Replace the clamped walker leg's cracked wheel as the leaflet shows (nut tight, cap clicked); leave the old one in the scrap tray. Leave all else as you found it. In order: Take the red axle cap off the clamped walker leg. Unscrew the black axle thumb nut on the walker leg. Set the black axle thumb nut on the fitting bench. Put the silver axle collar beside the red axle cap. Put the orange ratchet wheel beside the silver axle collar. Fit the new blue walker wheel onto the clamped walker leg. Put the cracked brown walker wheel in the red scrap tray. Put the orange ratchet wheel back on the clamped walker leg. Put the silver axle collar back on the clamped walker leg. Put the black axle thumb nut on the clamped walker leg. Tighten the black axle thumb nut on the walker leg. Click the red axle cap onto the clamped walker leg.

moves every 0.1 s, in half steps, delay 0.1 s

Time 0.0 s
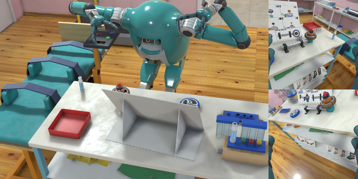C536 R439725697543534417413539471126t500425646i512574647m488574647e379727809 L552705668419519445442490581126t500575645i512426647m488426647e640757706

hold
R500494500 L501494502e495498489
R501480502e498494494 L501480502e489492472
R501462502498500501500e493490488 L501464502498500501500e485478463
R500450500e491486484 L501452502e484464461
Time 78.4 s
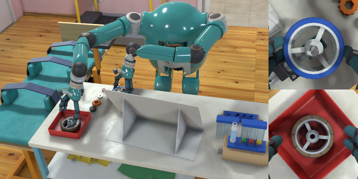C536 R400759564466590474440500580103t500439645i512558647m488560646e419711654 L460760605465591477447502585092t500556646i512447647m488447646e555717613

hold
R500500498
hold
R502500500t500504500i500497499m500496500 Lt500485501i500512501m500509501
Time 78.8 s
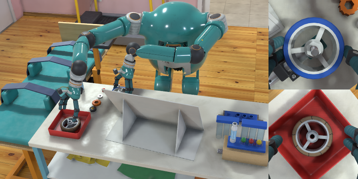C536 R400758564466590475440500580103t500439645i512558647m488560647e419710654 L460760605465591477447502585092t500556646i512447646m488447646e555717613

R503500506504496499500t500512500i500490499m500488500 Lt500495500i500504500m500503500
R508500513506492499500i500489500m500488500 Lt500501500i500499500m500499500
R514498522510486496500t500509500i500488498m500488499 Lt500502500i500498500m500498500
R517496528512482496500t500505500i500487492m500488492 Lt500503500i500497500m500497500
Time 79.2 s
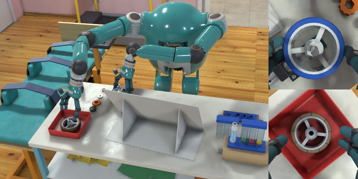C536 R401758566467591476437498577083t500450645i512549646m488549647e418710654 L460761605465591477447502585095t500558645i512446646m488446646e555717612

R519496529513480496500t500504500i500487488m500488488 L500500500500500498500t500504500i500496500m500496500
R521498531513478496500t500505497i500495493m500491489 L500496500t500506500i500493500m500493500
R520498533513478496500t500508493i500496493 L500474500t500503500
R520498533513478496500t500509490i500497495m500497496 L500448500
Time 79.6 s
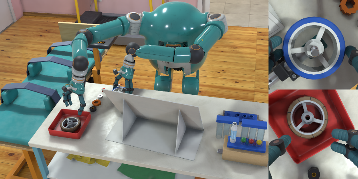C536 R406757573473594480425493566063t500455644i512536636m488535635e415709658 L460760605466591477447502585106t500563645i512440647m488441646e554717613

R519496531513478494500t500508490 L508424499i500499500
R521496531513478494500t500503494m500499498 L520414499500498502500
R521496531513478494500t500502496 L546422498500492502500e534468482
R521498531513478494500t500502499 L572442496500488500500e555482475
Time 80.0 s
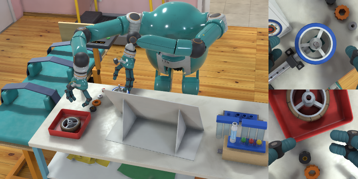C536 R410756580480597485415490551051t500465633i512532632m488532632e413707662 L464744605466591476446502584108t500563645i512438647m488438646e556709612

R521496531511478492500t500502502i500497499m500497499 L588464493498486500500
R521494531509478492500t500499501i500501500m500501500 L594476494498486502500
R522502533511478492500t500500498i500501500m500501500 L599488496500486502500
R519496531511478492500 L601486495498486502500
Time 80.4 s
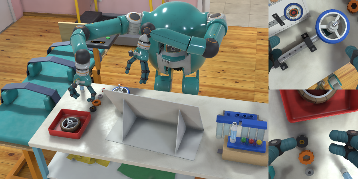C536 R415756588487599490407491535050t500465633i512532631m488532631e410706666 L483736604467590471438502578108t500563645i512438647m488438646e570706606

R519498531511478492500 L601486495498484502500
R522500533509478492500 L600486493498484502500
R522506535509476492500 L600488493500486502500
R524514536509478490500 L599488496500486502500
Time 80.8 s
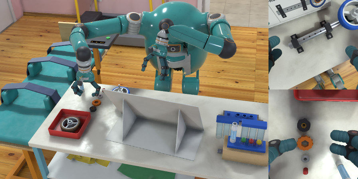C536 R420755595493600496402494518050t500466631i512533631m488533631e409706670 L506733603468588466429501570108t500563645i512438647m488438646e590706603

R524532536507482493500 L598486494498484502500
R522550537505486495500 L594484494498486502500
R519558529 L577488497498490502500
R516558522502498498500 L554492497498492500500
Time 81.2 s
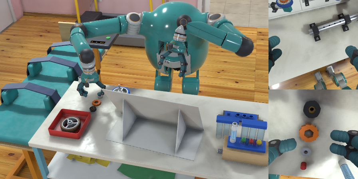C536 R425764603498600500400498505050t500466631i512533631m488533631e406707675 L527729602469587461422500563108t500563645i512438647m488438646e610706604

R509548517 L528498497
R506532511 L508500499502498500500
R503516506
hold
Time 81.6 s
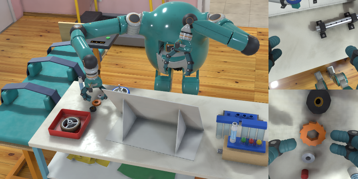C536 R427773606498600500400498505050t500466631i512533631m488533631e405710677 L532729602470587461420500560108t500563645i512438647m488438646e617706605

hold
R500516498500504500500
R500530498500506500500
R500530498500504500500
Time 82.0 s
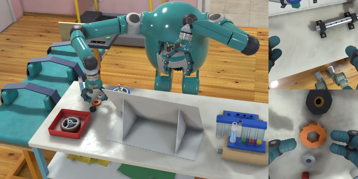C536 R427775606498600500400498507050t500466631i512533631m488533631e405711677 L532729602470587461420500560108t500563645i512438647m488438646e617706605

R500522498
R500512500
hold
hold
Rt500504499i500496499m500496499
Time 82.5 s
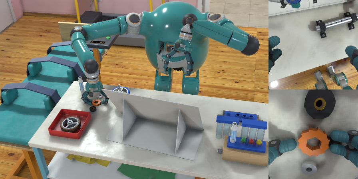C536 R427779606499600500400499508050t500466630i512533631m488533631e405713676 L532729602470587461420500560108t500563645i512438647m488438646e617706605

Rt500505499i500495499m500495499
hold
Rt500504500i500495500m500495500
Rt500502500i500499500m500499500
Rt500505499i500498499m500497499
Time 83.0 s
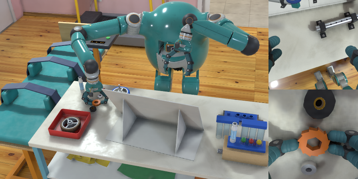C536 R427779606498600500400498508042t500470630i512528631m488529631e405713676 L532729602470587461420500560108t500563645i512438647m488438646e617706605

Rt500509497i500495498m500495498
Rt500511496i500492497m500492497
hold
hold
R502474500e500482502
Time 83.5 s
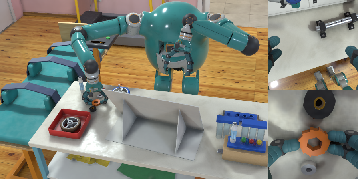C536 R427779606498600500400498508040t500472629i512528630m488529631e405713676 L532729602470587461420500560108t500563645i512438647m488438646e617706605

R502446500
R500420500
R500406500
R508398499500504500500
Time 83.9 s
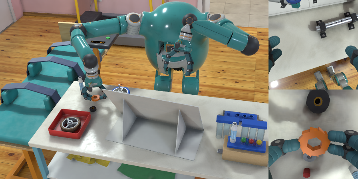C536 R427769606498600500400498508039t500472629i512528630m488529631e405708677 L532729602470587461420500560108t500563645i512438647m488438646e617706605

R520402497500510500500
R542418495500520500500
R561438492502528500500
R574464492502532500500
